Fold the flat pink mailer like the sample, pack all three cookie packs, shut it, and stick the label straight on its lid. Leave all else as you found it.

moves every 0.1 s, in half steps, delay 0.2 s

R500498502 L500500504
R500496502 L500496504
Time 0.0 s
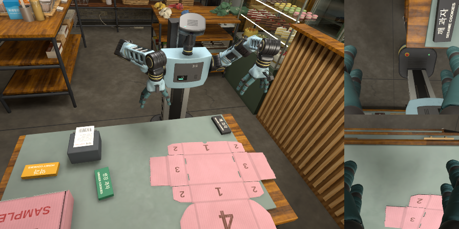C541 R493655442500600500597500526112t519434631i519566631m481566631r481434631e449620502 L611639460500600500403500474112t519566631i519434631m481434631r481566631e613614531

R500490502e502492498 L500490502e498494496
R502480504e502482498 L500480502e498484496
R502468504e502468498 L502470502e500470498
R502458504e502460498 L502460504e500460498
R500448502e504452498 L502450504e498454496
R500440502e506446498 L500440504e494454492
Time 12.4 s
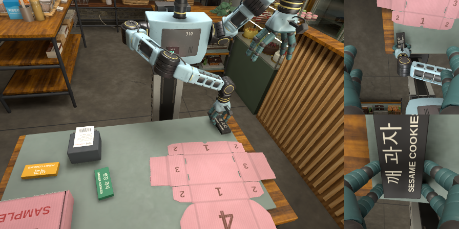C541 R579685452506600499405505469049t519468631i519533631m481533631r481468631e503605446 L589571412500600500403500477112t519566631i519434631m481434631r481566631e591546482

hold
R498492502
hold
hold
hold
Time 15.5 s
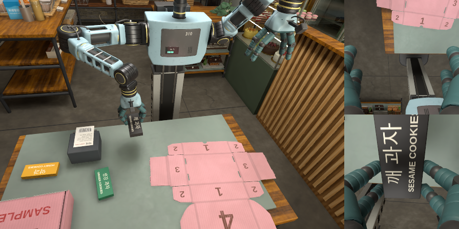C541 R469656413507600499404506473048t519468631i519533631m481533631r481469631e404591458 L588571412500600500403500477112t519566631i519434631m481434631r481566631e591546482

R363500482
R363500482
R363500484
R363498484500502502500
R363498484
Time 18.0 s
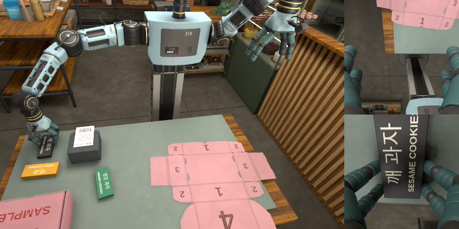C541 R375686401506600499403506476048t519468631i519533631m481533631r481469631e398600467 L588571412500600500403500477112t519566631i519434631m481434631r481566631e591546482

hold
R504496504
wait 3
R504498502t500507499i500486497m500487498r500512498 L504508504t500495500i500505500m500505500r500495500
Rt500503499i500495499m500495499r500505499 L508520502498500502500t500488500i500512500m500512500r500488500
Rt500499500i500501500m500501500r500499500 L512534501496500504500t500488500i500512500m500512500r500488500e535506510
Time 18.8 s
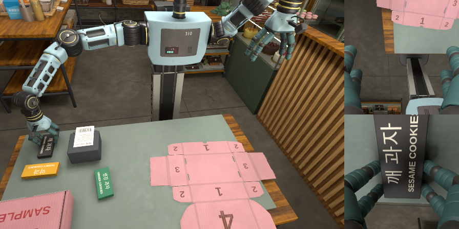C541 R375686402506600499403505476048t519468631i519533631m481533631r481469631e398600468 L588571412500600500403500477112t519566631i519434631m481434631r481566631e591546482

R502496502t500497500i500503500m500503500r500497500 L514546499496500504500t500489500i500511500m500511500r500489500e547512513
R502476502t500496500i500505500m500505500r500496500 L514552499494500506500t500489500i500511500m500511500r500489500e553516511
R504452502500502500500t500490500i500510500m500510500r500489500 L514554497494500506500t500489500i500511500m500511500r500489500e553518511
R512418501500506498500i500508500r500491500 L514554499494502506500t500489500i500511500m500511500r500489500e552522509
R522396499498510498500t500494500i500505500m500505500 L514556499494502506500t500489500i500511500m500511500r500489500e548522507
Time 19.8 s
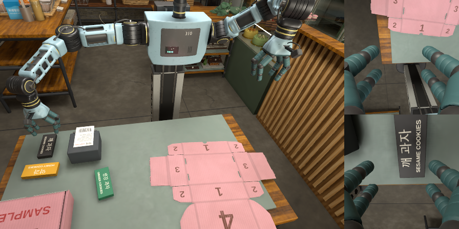C541 R381666400508600497402507484070t519457631i519543631m481543631r481457631e394598475 L592590410494600494403493478052t519532631i519465632m481465632r481535631e609552487

R626470459499540486500 L516558497494500506500t500494500i500513500m500513500r500487500
R633476457497542484500 L516558499494500506500t500494499i500506499m500506499r500494499e536534502
R635478457497542484500 L516558499494500504500i500506499m500506499r500494499e534536502
R635480457497544484500 L516558497494502506500t500495499i500506498m500506498r500494498
R635480457499544484500 L516558497494502506500t500489495i500517493m500517493r500483493
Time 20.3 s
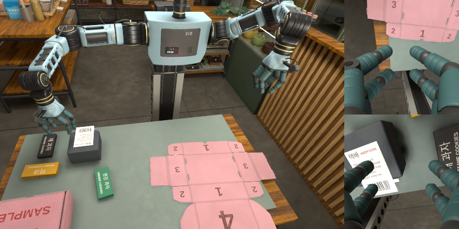C541 R405657392515599493402516511070t519457631i519543631m481543631r481457631e396596472 L595603408491599490403489478020t519518631i519481632m481481632r481519631e617557489

R635482455497542486500 L516558497494500506500t500496499i500506498m500506498r500494498
R633486455497542486500 L516558497494500504500t500491496i500515494m500515494r500485494
R633490453497542486500e537482444 L516558497494500506500t500506503i500493504m500493504r500507504
R633494453497540484500e544482438 L514558499494500506500
R633496451497540486500e552478435 L516558499494500506500
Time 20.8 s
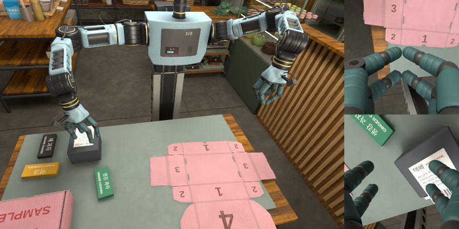C541 R433653381522596485412526541070t519457631i519543631m481543631r481457631e400594463 L599616407487598486403484479000t519508628i519493627m481493627r481507627e623564490

R633498449497540486500e558484435 L516558497494500504500
R631498449497540486500 L516560497494502506500
R631500449497540486500 L514558497494502506500
R631498449497540486500 L514558497494500506500e518538499
R633498449497540486500 L514558497494500504500
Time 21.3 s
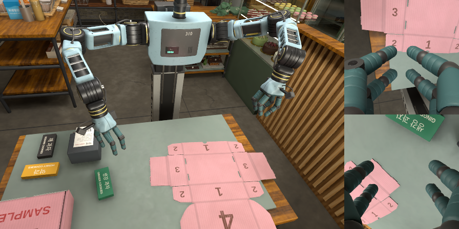C541 R461652370526594477431535564070t519457631i519543631m481543631r481457631e411590450 L602628406483597482404480480012t519514631i519486631m481486631r481514631e627570491

R633498449495540486500 L516558497494500504500
R633500449495540486500 L516558497494500506500
R631500449495540486500 L514558497494500506500
R629500449497540488500 L514558499494500506500
R621498453497538488500 L512554499494500504500
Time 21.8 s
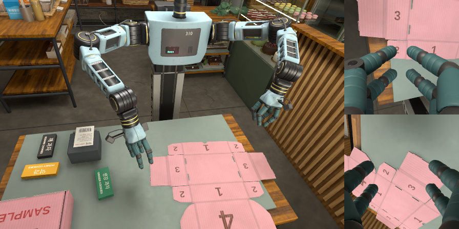C541 R489652359527591468456541580070t519457631i519543631m481543631r481457631e429589437 L605641404480595478405476482012t519514631i519486631m481486631r481514631e630577491

R609498458497534490500 L510546499494500504500
R582498469494526492500 L508534498
R553500479496518494500 L504522500
R527500489 L502510502
hold
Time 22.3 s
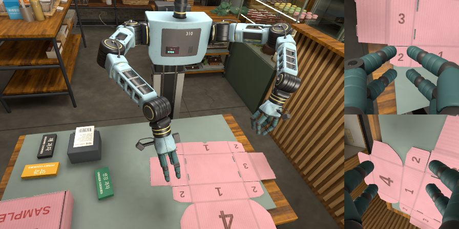C541 R514652349525588460482545588070t519457631i519543631m481543631r481457631e453591430 L607652403476594474406472483012t519514631i519486631m481486631r481514631e632583492

hold
hold
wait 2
R496498504 L496498502
R494498504 L496496504
hold
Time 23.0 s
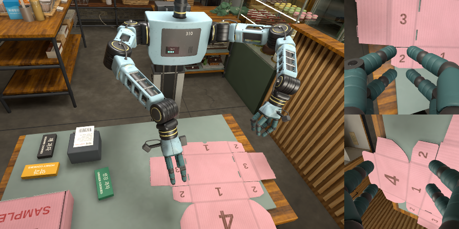C541 R518653347525588458486546588070t519457631i519543631m481543631r481457631e457592430 L608654403476594474406471483012t519514631i519486631m481486631r481514631e632583491

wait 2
R498500502
hold
Rt500506500i500495500m500495500r500505500 L498500502
R498510504498500500500t500513500i500488500m500488500r500512500 L498510502
R498522504t500513500i500488500m500488500r500512500 L498524502
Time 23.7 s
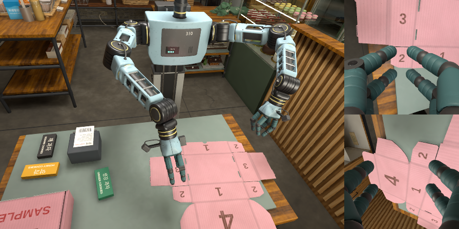C541 R517653347524587458486546588070t519457631i519543631m481543631r481457631e457592430 L608653403476594474406471483012t519514631i519486631m481486631r481514631e632583492

R498544504496500500500t500512500i500488500m500488500r500512500 L498544504
R498560504496502498500t500512500i500488500m500488500r500512500 L498560504
R500570504494502498500t500512500i500488500m500488500r500512500 L500570504
R500574504494502498500t500512500i500488500m500488500r500512500 L500572502
R500574506494500500500t500504500i500493500m500490500r500507500 L500574502e489526479
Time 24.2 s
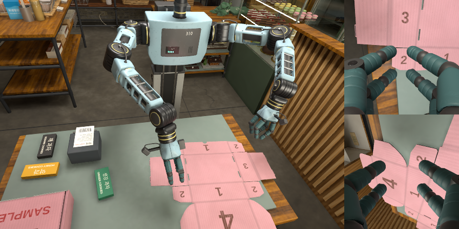C541 R517659347525587457486547587038t519474631i519528631m481529631r481472631e457594430 L608660403476594474406472483012t519514631i519486631m481486631r481514631e632586490

R498574506494500498500t500504500i500495500m500495500r500505500 L498572502
R500568506494500498500i500497499m500497499r500503499 L496570502
R500564508494500498500t500511496i500484494m500485494r500516494 L496564500
R503556510494500500500t500503499i500494498m500494498r500506498 L494556498
R503548514494502500500t500509496i500484493m500484493r500516493e516518503 L492546496
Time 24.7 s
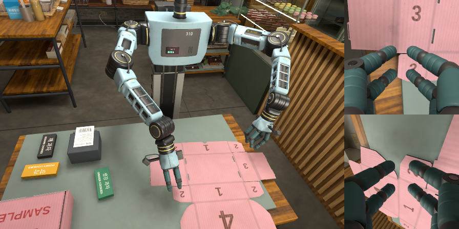C541 R518675347525585453488551585016t519485631i519517631m481517631r481483631e458602430 L608676403476594474406471483012t519514631i519486631m481486631r481514631e630592487

R507532516t500495502i500506503m500506503r500494503 L489532489502500498500
R509520521500500500500 L485518487504500496500
R510508531510498503500 L489506483
R504504540520496505500 L495502486502498496500
R497500556530496508500 L507500488500500500500
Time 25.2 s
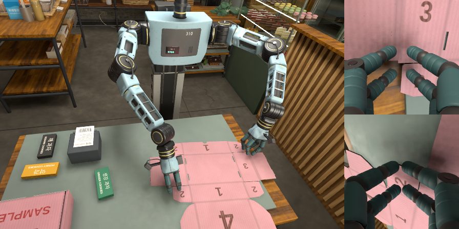C541 R519684349525583450488554584006t519488630i519510629m481510629r481489630e460606430 L606685401477594475406472483012t519514631i519486631m481486631r481514631e627597482

R492500568538494508500 L516498493498500502500
R490500578540492508500i500504501 L522498495496500504500
R487500581538494508500 L524500493494500504500
R487500587528496506500i500505501 L523500489
R489500594518498503500i500506502 L521500487
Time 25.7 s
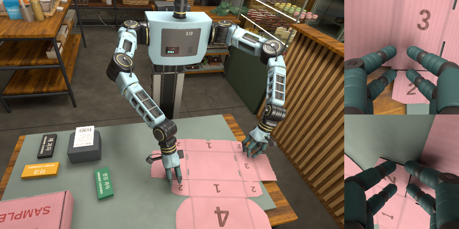C541 R519685361522592469483535592010t519486631i519511630m481514631r481486631e458604430 L608686399477594475406472482012t519514631i519486631m481485631r481514631e625598480

R489500598i500506502 L519498483
R490500600i500507502 L515498481i500499500m500501499
R494502600 L513498479
R498502600i500507502e474472505 L511498477
R502502600 L507498476496500498500
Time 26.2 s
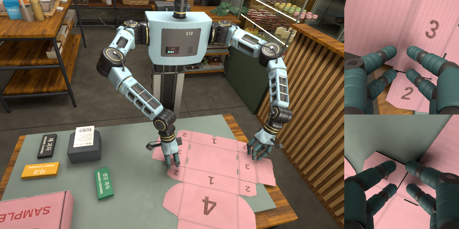C541 R517685380520596481481523595011t519486631i519513630m481514631r481485631e449599430 L612686395476593474406471483012t519514631i519486631m481485631r481514631e624601479

R504500600i500508503 L503498474494500498500
R508502601i500509503 L499498474490500497500
R510502599 L496496472484500497500
R514502599i500509503 L490496471482500495500
R518502599 L486496469482500495500m500500501
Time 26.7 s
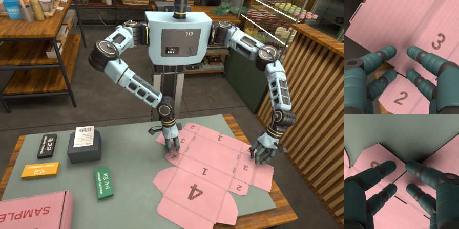C541 R517685401520596481481523595011t519486631i519513630m481514631r481485631e443593432 L614686389476593472406471484012t519514631i519485631m481486631r481514631e620604476

R523502597 L482496469484500495500
R525502598i500509503e530500494 L478496467484500495500
R529502594i500509503e536504494 L472496464484498491500
R533502592i500509503 L466494462487496487500e471494476
R530504580 L468494468489494487500e473490476
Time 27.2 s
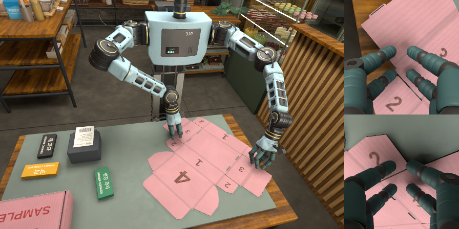C541 R521685421520596481481523595012t519486631i519514631m481514631r481485631e445592431 L612685382479590461405472487013t519514631i519485631m481485631r481514631e618605474

R524502563 L471494474491496489500
R516504541i500509502 L483496487494498492500m500501499
L490498495
Ri500510502 Lm500503499
Lm500504499
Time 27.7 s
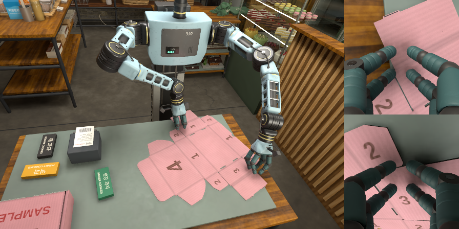C541 R527685436520596481481523595012t519486631i519514631m481514631r481485631e452593430 L606684376487588454403479487013t519514631i519485631m481483632r481514631e614603471

hold
R502502502500500500500 Lm500505499
Lm500506499
Ri500511502
R500502500 Lm500507499
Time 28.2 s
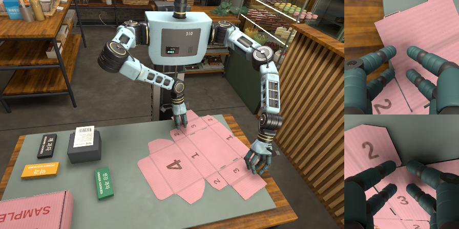C541 R527685437520596482480522595012t519486631i519514631m481514631r481485631e453593430 L606684375488588454403480487013t519514631i519485631m481483631r481514631e614603470

R500500500 Lm500507498
R496492498
R492480494i500509503 Lm500507498
R481470475 Lm500508498
R471468452i500497500
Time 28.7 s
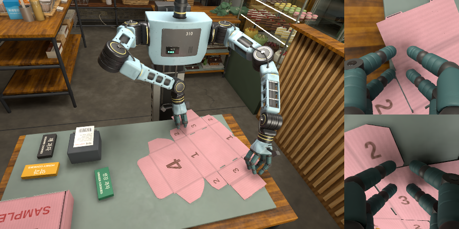C541 R527685437520596482480522595018t519486631i519520632m481514631r481485631e453593430 L606685375488588454403480487013t519514631i519485631m481484631r481514631e614603470

R460480424i500492498 Lm500508498
R455494405
R461510410i500494498 Lm500509498
R472520426 Lm500509497
R489528451 Lm500510497
